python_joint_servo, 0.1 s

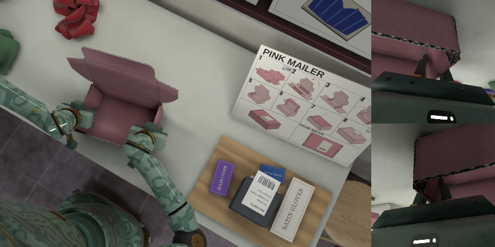R joints 62 32 -69 105 67 -94 81, 541 -104 30, 47 13 -87, -24 97 2, 28. L joints 92 30 -107 116 78 -100 139, 484 123 38, 47 12 -88, -24 97 1, 28. Torso joints 315. Base. Camera 381 -339 1135, 20 14 -97, 52 -86 -1
right.servo_j([1.077, 0.553, -1.201, 1.837, 1.162, -1.647, 1.414])
right.gripper.move(0.028)
left.servo_j([1.598, 0.520, -1.866, 2.021, 1.365, -1.740, 2.428])
left.gripper.move(0.028)
torso.move(0.315)
base.move(0.000, 0.000, 0.000)

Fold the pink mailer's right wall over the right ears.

right.servo_j([1.102, 0.560, -1.189, 1.864, 1.202, -1.688, 1.438])
left.servo_j([1.632, 0.530, -1.850, 2.042, 1.413, -1.759, 2.426])
